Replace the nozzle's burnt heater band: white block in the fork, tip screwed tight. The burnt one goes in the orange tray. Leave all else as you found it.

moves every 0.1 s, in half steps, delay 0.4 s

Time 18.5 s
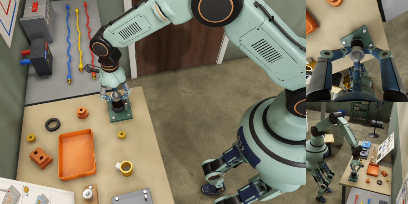C552 R465677393500600500555500584032t500476645i520513646m479512646e534566370

R502498501500382500500
R500498500500382500500
R500498500500384500500
R500498500500382500500
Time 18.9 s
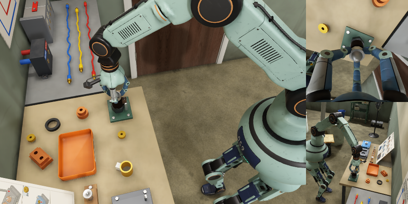C552 R465677393500600500459500591032t500476645i520513646m479512646e534566370

R500498500500382500500
R500498500500382500500
R500498500500382500500
R500498500500382500500
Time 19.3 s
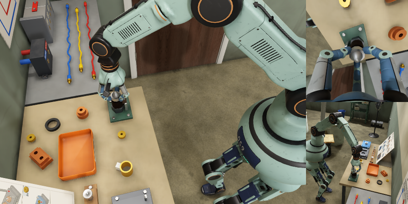C552 R465677393500600500407500538032t500476645i520512646m479512646e534566370

R500498500500384500500
R500498500500382500500
R500498500500382500500
R500498500500382500500
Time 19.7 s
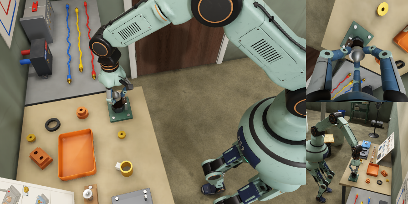C552 R465677393500600500412500452032t500476645i520512646m479512646e534566370

R500498500500382500500
R500498500500380500500
R500498500500382500500
R500498500500384500500i463475468m540479468
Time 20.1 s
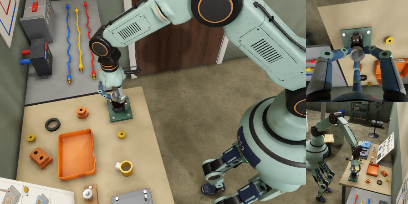C552 R465677393500600500482500402032t500476645i520512646m479512646e534566370

R500498500500392500500t500525487i470480479m532483479
R500498500500434500500t500509497i489492495m512494495
R500498500499482502500t500499500i500501500m499500500
R500500500499504502500t500497500i502502500m497501500
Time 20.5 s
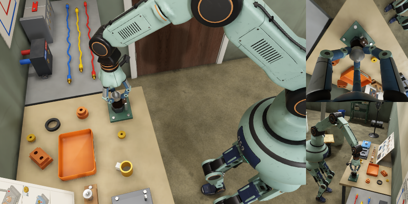C552 R465677393500600500573500431032t500476645i520512646m479512646e534566370

R500500500500514500500t500495500i503502500m496502500
R500500500501552498500t500493500i506503500m494503500
R500500500500594500500i506503500
R500500500500614500500i504502500m497502500
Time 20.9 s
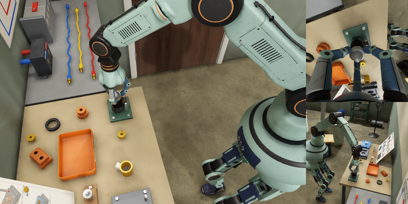C552 R465676393500600500583500444037t500474646i523514646m477514646e534566370

R500500500500618500500t500499501
R500500500500616500500
R500500500500616500500
R500500500500616500500
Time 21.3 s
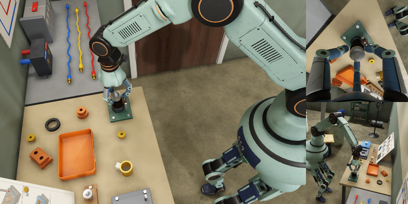C552 R465676393500600500538500407049t500468646i528516646m472516646e534566370

R500500500500616500500
R500500500498614499500
R500500500497614501500
R500500500500616500500
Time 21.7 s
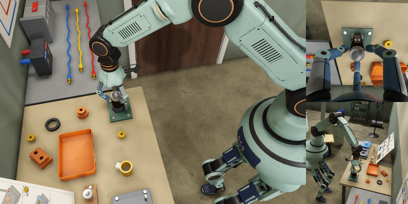C552 R465676393500600501443501418049t500467647i528517646m472517646e534566370

R500500500500616500500
R500500500500616500500
R500500500500616500500
R500500500500616500500
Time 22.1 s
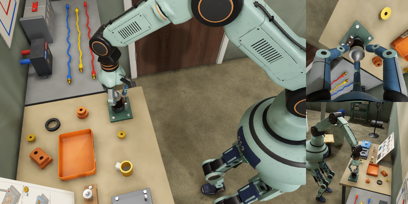C552 R465676393500600500400500491049t500467647i528517646m472517646e534566370

R500500500500616500500
R500500500500614500500
R500500500500616500500
R500500500500616500500
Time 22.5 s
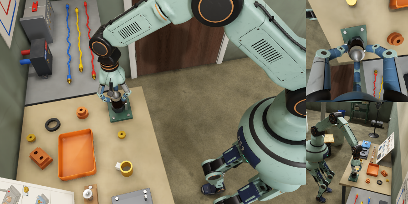C552 R465676393500600500429500571049t500467647i528517646m472517646e534566370

R500500500500618500500
R500500500500618500500
R500500500500616500500t500506500i496497500m503498500
R500500500500614500500
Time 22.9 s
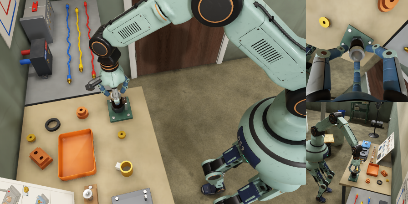C552 R465676393500600500498500600049t500467647i528517646m472517646e534566370

R500500500500608500500m503498500
R500500500500566500500t500506500i496498500m503498500
R500500500500524500500t500505500i496498500m503498500
Rt500501499i496498500m503498500
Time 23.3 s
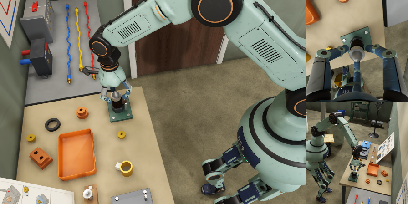C552 R465676393500600500576500565043t500471647i526515646m474515646e534566370

Rt500500499i500501500m504498500
Rt500508497i492495497m507496498
Rt500523491i476486487m523487488
R500500500500474500500t500529486i469482480m530483481
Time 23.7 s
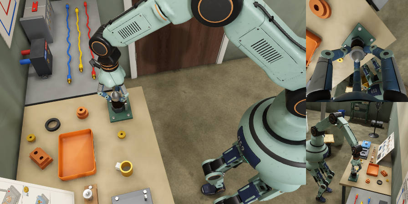C552 R465676393500600500592500539037t500474647i523513647m477514646e534566370

R502500501500426500500t500527486
R502500501500394500500t500529484i467479476m533481477
R502498501500384500500t500532481i465477472m536480473
R502498501500382500500t500534479i462476469m539478469
R502498501500382500500
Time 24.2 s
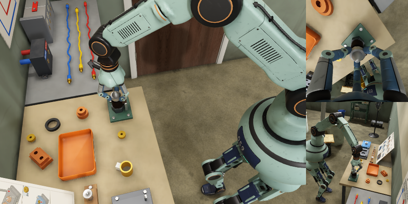C552 R465677393500600500572500569032t500477646i520513646m478512646e534566370

R502498501500380500500
R501498503500380500500
R501498503500382500500
R501498503499382502500
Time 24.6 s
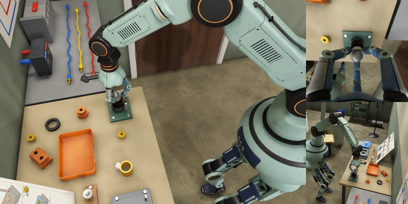C552 R465677393501600500493500600032t500477646i520513646m479512646e534566370

R499498502499380502500
R499498502502382501500
R499498502502380501500
R497498501500382500500i462475468
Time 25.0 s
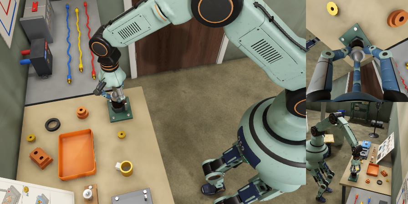C552 R465676393500600499418500557032t500477646i520513646m479512646e534566370

R497498501500382500500
R497498501500384500500
R498498499500384500500
R498498499500384500500
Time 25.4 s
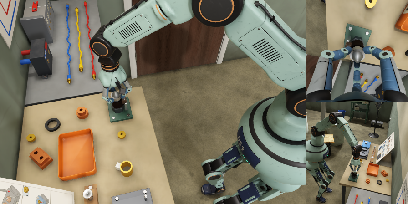C552 R465676393500600500402500482032t500477646i520513646m478512646e534566370

R498498499499382502500
R498498499499382502500
R498498499500380500500
R499498497500382500500
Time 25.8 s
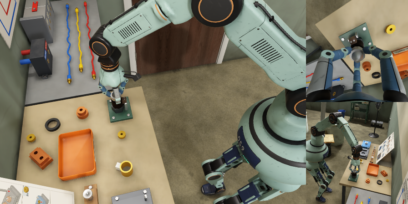C552 R465676393501600500461500408032t500477646i520513646m479512646e534566370

R501498498500384500500
R501498498500382500500
R501498498500410500500t500518492i479485488m522488488
Rt500499500i499500500m501500500
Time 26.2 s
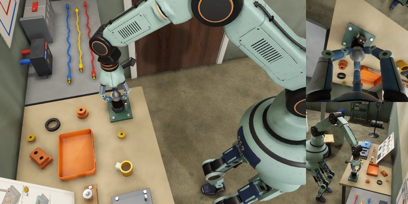C552 R465676394500600500537500407032t500477646i521513646m479512646e534566370

R501500498500494500500t500498500i502501500m498501500
R501500498500506500500t500496500i503502500m497502500
R500500500500532500500t500493500i505503500m494503500
R500500500500574500500t500493500i506503500m494504500
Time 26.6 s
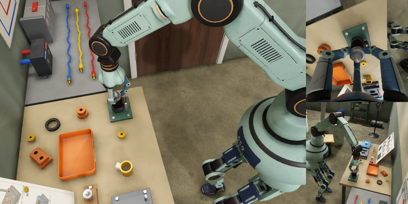C552 R465676393500600500584500446033t500476646i521513646m478512646e534566370

R500500500500604500500i504502500m497502500
R500500500500614500500t500498500
R500500500500614500500
R500500500500614500500
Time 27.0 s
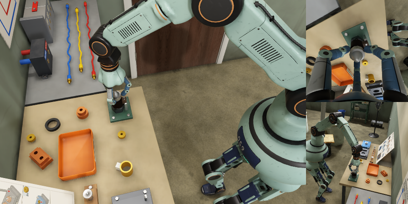C552 R465676393500600500558500418048t500468647i527516646m472516646e534566370

R500498500500614500500
R500498500500614500500
R500500500500616500500
R500500500500616500500
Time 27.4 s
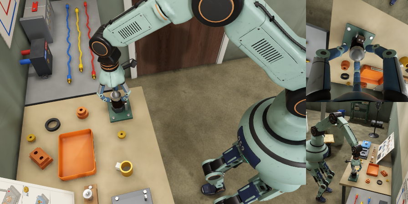C552 R465676393500600500475500403049t500467647i528516646m472516646e534566370

R500500500500614500500
R500500500499614502500
R500500500499614502500
R500500500498614499500
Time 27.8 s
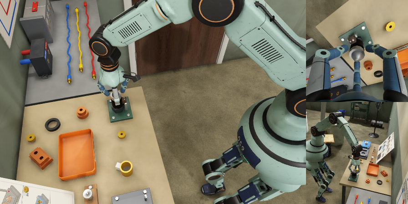C552 R465676393500600500415500447049t500467647i528516646m472516646e534566370

R500500500498614499500
R500500500500614500500
R500498500500614500500
R500498500500614500500
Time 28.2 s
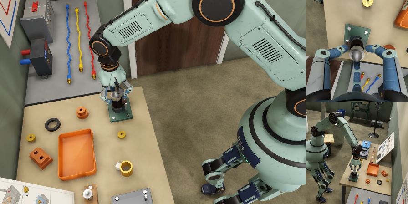C552 R465676393500600500405500531049t500467647i528516646m472516646e534566370

R502500501500614500500
R500500500500614500500
R500500500500614500500t500505500i496498500m503498500
R500500500500614500500
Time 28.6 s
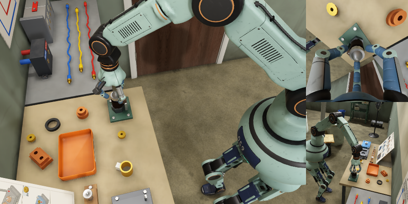C552 R465676393500600500472500596049t500467647i528516646m472516646e534566370

R500500500500588500500t500505500i496498500
R500500500500544500500t500505500i496497500m503498500
R500500500t500505500i496497500m503498500
Rt500505500
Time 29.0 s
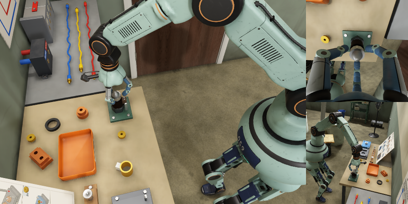C552 R465676393500600500545500589044t500471647i526515646m474515646e534565370

Rt500499500i501500500m503498501
R500500500500474500500t500502499i498499499m501500500
R500500500500426500500t500515493i482489491m517491492
R500500500500394500500t500529486i467481479m531483480
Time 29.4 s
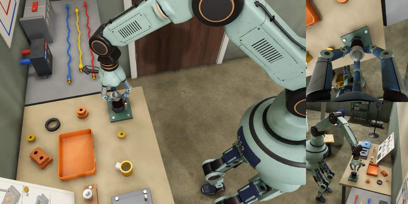C552 R465676393500600500562500579037t500474647i523513647m476513646e534565370

R500500500500386500500t500535478i460476467m539478468
R502498501500384500500t500534479i461476468m539478469
R502498501500382500500i462476469
R501498503500384500500t500533480
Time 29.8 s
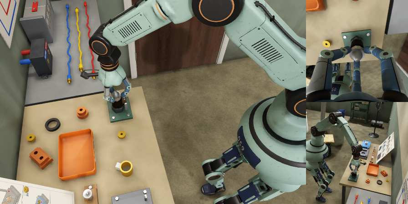C552 R465676393500600500509500600032t500477646i520513646m478512646e534566370

R499498502500384500500
R499498502500384500500
R499498502500384500500
R499498502500386500500
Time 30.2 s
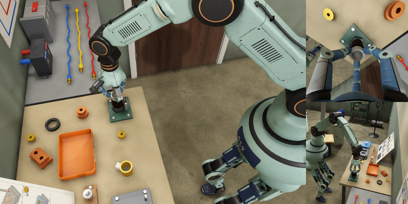C552 R465676393500600500437500578031t500477646i520513646m479512645e534565370

R499498502500384500500
R499498502500384500500
R497498501500382500500
R498498499500384500500
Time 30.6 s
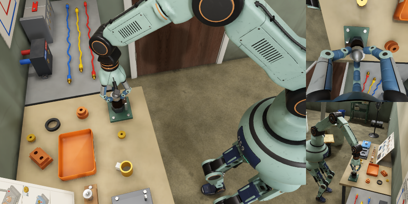C552 R465676393500600500400500502031t500477646i520513646m479512645e534566370

R498498499499384502500
R498498499499384502500i463475469m539479470
R498498499502386501500
R498498499502384501500
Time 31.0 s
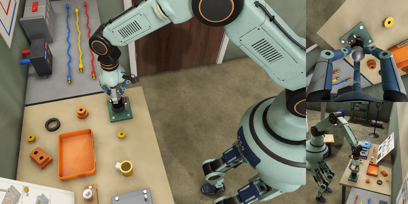C552 R465676393501600500444500417031t500477646i520513646m479512645e534566370

R501498498500384500500
R501496498500386500500
R501492498500384500500
R501492498500410500500
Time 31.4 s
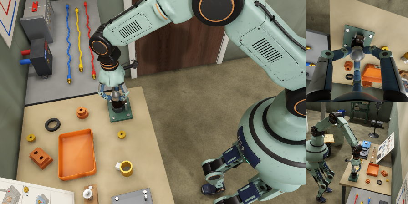C552 R465676393500600500517500402031t500477646i521512646m479513645e534565370

R500496500500458500500
R500498500500490500500
hold
hold
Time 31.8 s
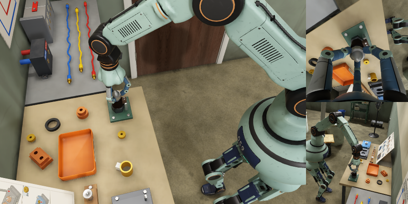C552 R465675393500600500583500444031t500477646i521512646m480513645e534565370

R502486501i461476469m537477470
R505472498
R518470482500506500500
R533474465500514500500
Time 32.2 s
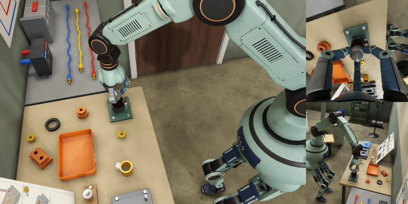C552 R465674393500600500585500448031t500477646i521512646m480513645e534565370

R552482448500526500500
R565494436500536500500
R562502437500538500500
R553508446498532499500
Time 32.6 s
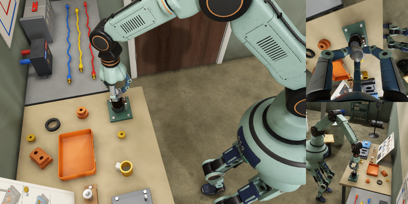C552 R469669389500600500582500443031t500477646i521512646m479513645e539559367

R544524457498530499500
R535540466498530499500
R523556476499530497500
R512568488501530498500
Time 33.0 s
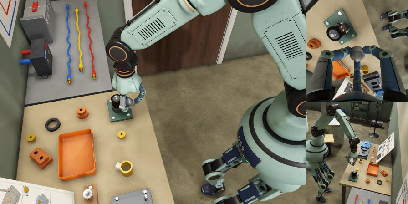C552 R483670375499600500563501422031t500477646i521512646m479513645e547551361

R504574497500528500500
R501574498500524500500
R500562500500514500500
R500544500
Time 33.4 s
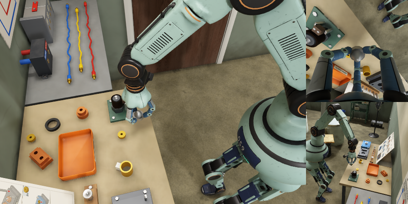C552 R487683371500600500543500410031t500477646i521512646m479513645e544553359

R500528500
R500520500t500525487i469481479m530481480
R500512500499498502500t500509497i488493495m511493495
R500502500499496502500t500499500i501500500m499500500
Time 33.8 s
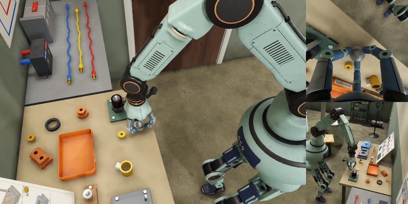C552 R487695371501600500535500406031t500477646i521512646m479513645e536561360

Rt500497500i502501500m498502500
Rt500495500i504502500m496502500
Rt500491500i508504500m492505500
Rt500491500i509505500
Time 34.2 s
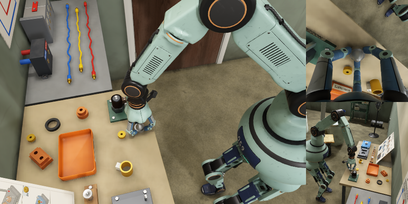C552 R487697371500600500537500407034t500476646i522513646m478513646e535562360

Rt500492501i509505501m495502501
R500498500i507504501
R500482500t500499500
R500460500t500505499i495497499m505497499
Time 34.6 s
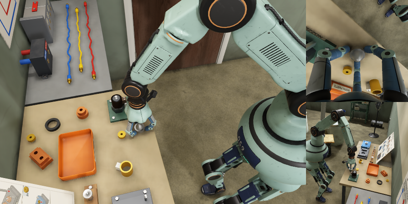C552 R487697371500600500537500407051t500466646i529517646m471517646e535562360

R500434500500508500500t500511497i486492496m512493496
R500414500500516500500t500501500i497498500m500501500
R496416504501522498500t500497501
R490428511501528498500m493504502
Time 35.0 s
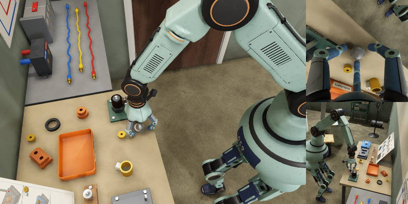C552 R487691371500600500536500407052t500466646i531518646m472516646e537560360

R477444524498532499500
R464458538498532499500
R452476548501534498500
R443490557500538500500
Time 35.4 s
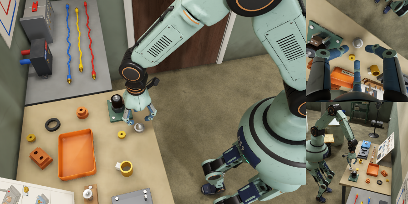C552 R485674372500600500518500402052t500466647i529517646m471517646e546551359

R438498563500540500500
R440504562500538500500
R451518549502530501500
R466534532502520501500
